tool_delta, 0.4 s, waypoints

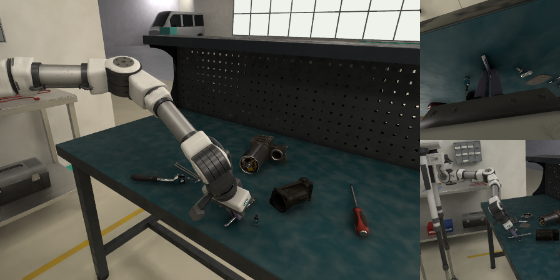R 73 462 580, 31 87 39, -77 -1 63, 7. Camera 478, 0 40 92, 100 -1 0

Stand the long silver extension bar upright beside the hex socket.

R440515430511539463494
